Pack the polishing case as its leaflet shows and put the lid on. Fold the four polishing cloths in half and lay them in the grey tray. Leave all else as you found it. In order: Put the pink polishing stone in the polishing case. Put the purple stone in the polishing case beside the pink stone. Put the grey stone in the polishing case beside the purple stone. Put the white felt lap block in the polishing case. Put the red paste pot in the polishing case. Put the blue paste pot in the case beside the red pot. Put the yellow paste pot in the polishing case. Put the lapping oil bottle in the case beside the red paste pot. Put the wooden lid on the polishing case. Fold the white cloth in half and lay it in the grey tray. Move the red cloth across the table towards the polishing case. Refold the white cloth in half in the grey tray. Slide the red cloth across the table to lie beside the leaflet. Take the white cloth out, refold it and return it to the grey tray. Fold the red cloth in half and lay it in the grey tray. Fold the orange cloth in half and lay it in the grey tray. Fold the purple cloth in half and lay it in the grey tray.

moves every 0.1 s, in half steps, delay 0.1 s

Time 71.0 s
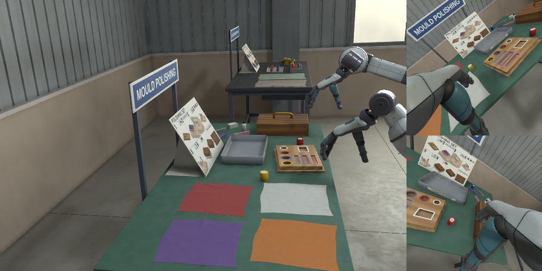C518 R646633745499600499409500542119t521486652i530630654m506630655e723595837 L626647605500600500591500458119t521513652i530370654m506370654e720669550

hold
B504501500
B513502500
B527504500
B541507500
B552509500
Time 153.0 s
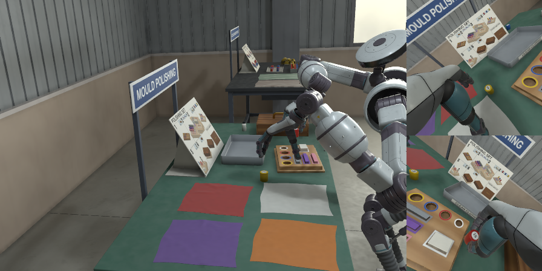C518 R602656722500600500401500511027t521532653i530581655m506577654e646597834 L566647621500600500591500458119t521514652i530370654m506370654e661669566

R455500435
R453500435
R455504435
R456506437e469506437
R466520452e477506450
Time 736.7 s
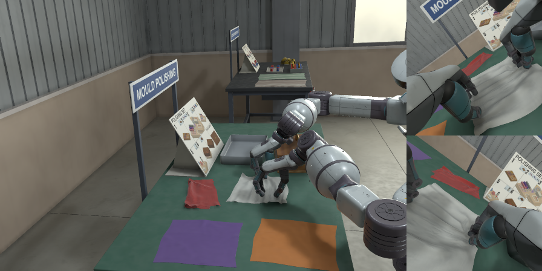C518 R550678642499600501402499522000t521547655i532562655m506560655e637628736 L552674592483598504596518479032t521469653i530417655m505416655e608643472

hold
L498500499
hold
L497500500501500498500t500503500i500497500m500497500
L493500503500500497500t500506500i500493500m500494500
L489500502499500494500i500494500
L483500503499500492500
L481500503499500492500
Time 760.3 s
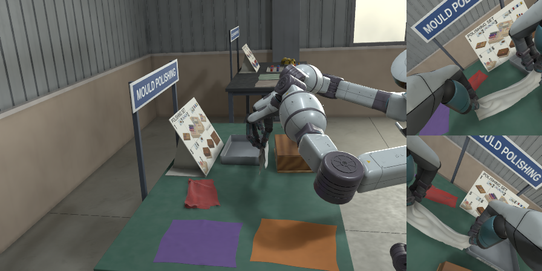C518 R557634666499600500402499522000t521548654i532562655m506561655e652610748 L547634620500600500598500478000t520453654i525436655m506439653e587622506

R514498564 L515498562
R515500562 L516500565
R515504562 L514504564
R514502564 L514502564
R514502564 L514500564
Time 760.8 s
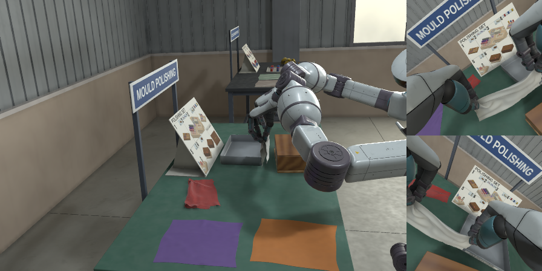C518 R561634682499600500402499521000t521548654i532562655m506561655e664611756 L550633635500600500598500478000t520453654i525436655m506439653e583620520

R514500564e547504523 L514500564
R514500564e548502522 L514500564e490490559
R514500564e548504522 L514502564e493488556
R515500562e545508519 L514498564
R515502562e548506519 L515502562
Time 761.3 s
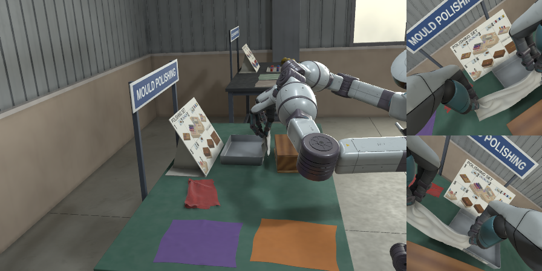C518 R564634698499600500402499522000t521548654i532562655m506561655e676613761 L554633651500600500598500478000t520453654i525436655m506439653e580618535

R514502564 L515502562
R512498562 L514496564
R515504562 L517504563502500501500
R514500564 L514502564e503488556
R514500564 L514502564e506460548
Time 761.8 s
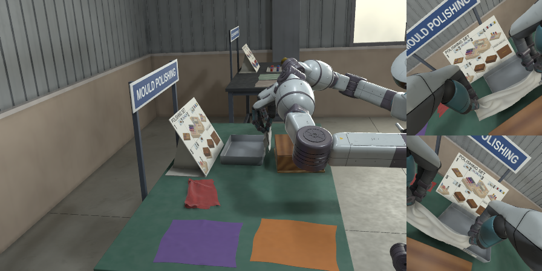C518 R568634713499600500402499522000t521548654i532562655m506561655e687615766 L558634667499600500598501478000t520453654i525436655m506439653e579617550

R514500564 L514500564e509432543
R515504562 L517502563e511436544
R515506562 L515504562e511462551
R516512560 L515512559e508492555
R516520558 L515518555e507504549
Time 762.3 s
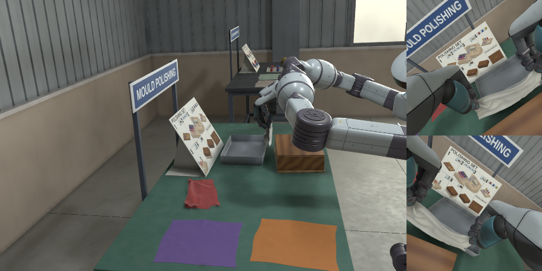C518 R572635729499600500402499522000t521548654i532562655m506561655e697616768 L561634683499600500598501478000t520453654i525436655m506440653e582605563

R514526546 L514526546
R512528535 L512528538
R508534523 L510536524
R505536513 L505536513
R502532504 L502532504
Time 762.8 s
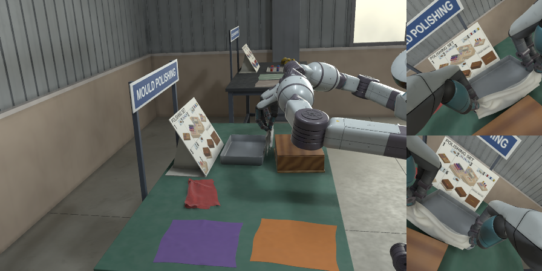C518 R575642739499600500402499522000t521548654i532562655m506561655e706619770 L564641693499600500598501478000t520453654i525436655m506440653e583608573

R502526501 L502526501
R502520501 L501518498
R500514500 L502514501
R500508500 L500508500
hold
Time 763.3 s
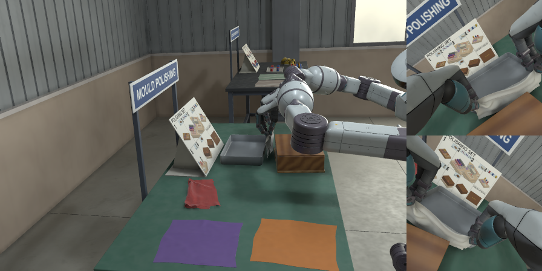C518 R575647739499600500402499522000t521548654i532562655m506561655e708620770 L565647693499600500598501478000t520453654i525436655m506440653e582612573

R500500500
hold
hold
hold
R496502502 L494502501
R492502501 L492504501
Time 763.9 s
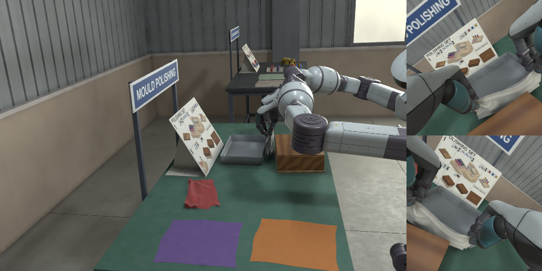C518 R575648739499600500402499522000t521548654i532562655m506561655e708621770 L565647693499600500598501478000t520453654i525436655m506440653e582612573

R483506503 L485506504e500496503
R481506503 L479506505
R475510507e478498497 L474508506
R473510508e476494496 L472510505
R469512505 L471512507500500500500
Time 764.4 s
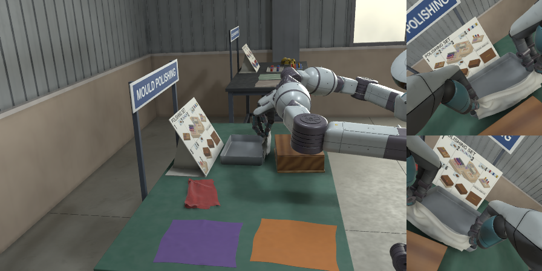C518 R570649741499600500402499522000t521548654i532562655m506561655e704621770 L560649694499600500598501478000t520453654i525436655m506440653e583612573

R469512505 L471512507
R471516507500500500500 L471518507
R471516507 L471516507
R474516506 L471516507
R474516506 L472514505
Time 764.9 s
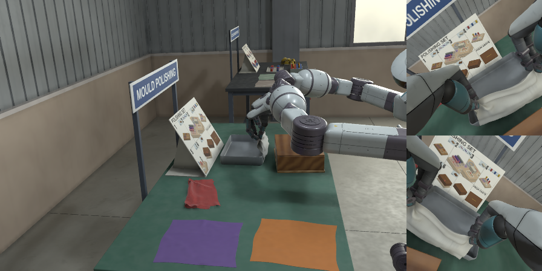C518 R563653742500600500402500522000t521548654i532562655m506561655e698621768 L553652696499600500598501478000t520453654i525436655m506440653e583614575

R474516506 L474516506
R472518505 L474518506
R473518508 L472520505
R472520505 L472520505
R474520506 L474518506e501504506
